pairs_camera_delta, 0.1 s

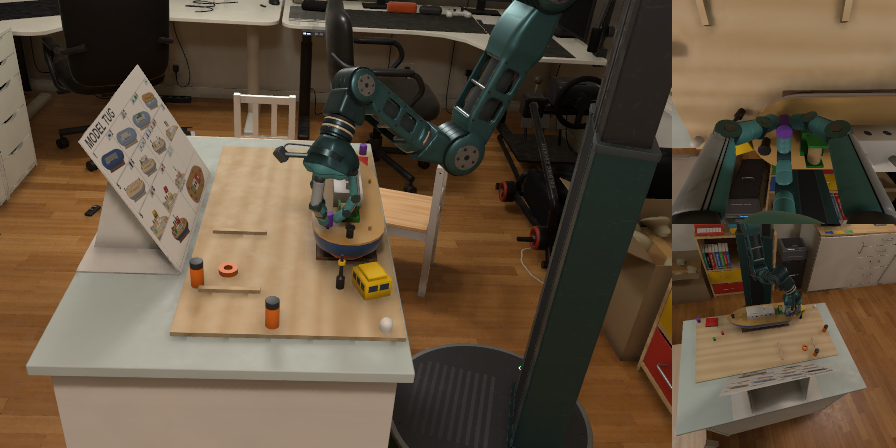R -14 -17 1223, -6 86 50, 49 -41 77, 15, tips 0 -15 152, 14 8 152, -13 8 152. Base. Camera 716, 6 -86 -51

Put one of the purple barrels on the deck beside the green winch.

position x=+0 y=+7 z=+4 rotation rx=+0.0 ry=+0.0 rz=+0.0 grip=-15 thumb thumb_x=+0 thumb_y=+10 thumb_z=-4 index index_x=-12 index_y=-7 index_z=-6 middle middle_x=+12 middle_y=-7 middle_z=-6 | base forward=+0 left=+0 turn_left=+0.0
